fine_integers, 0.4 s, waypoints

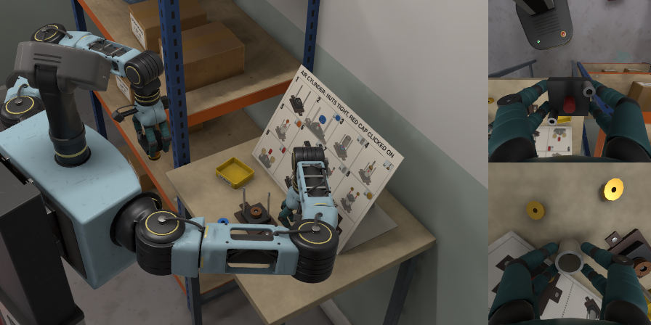R 492 -229 46, 0 0 -100, -51 86 0, 32, tips 19 -24 130, 19 24 131, -19 24 131, -19 -24 131. L 330 133 195, 0 0 -100, 25 97 0, 52, tips 19 33 131, 19 -35 131, -19 -35 131, -19 34 131. Base. Camera -340 -859 1255, 51 51 -69, 71 -70 1
49231,-22944,4601,8247,-30291,-23,3207,1906,-2431,13045,1857,2397,13116,-1857,2430,13050,-1857,-2440,13116,32956,13339,19454,-4009,-31116,24,5209,1857,3337,13068,1857,-3492,13119,-1857,-3451,13122,-1857,3388,13123,0,0,0

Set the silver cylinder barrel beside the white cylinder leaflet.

49178,-22953,5498,8250,-30294,-36,3788,1907,-2669,13145,1857,2790,13109,-1857,2766,13146,-1857,-2833,13108,32943,13331,19543,-4009,-31115,7,3712,1857,1762,12786,1857,-978,12527,-1857,-940,12525,-1857,1001,12544,3,13,1
